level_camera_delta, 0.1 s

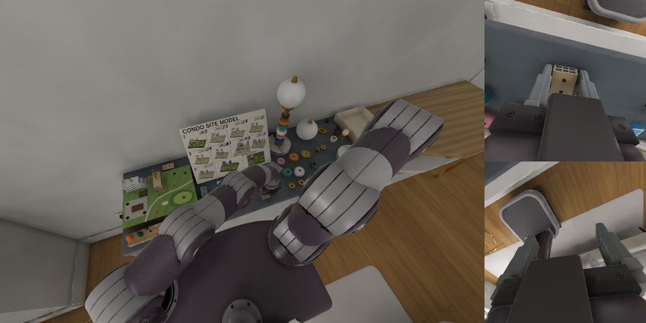R 297 735 246, 0 100 1, 100 0 9, 94. L 125 858 376, 1 100 1, -93 1 -37, 42. Base. Camera 874, 0 83 55, 100 0 0

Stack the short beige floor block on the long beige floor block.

R500500500 L501500500500500500460 B500500500
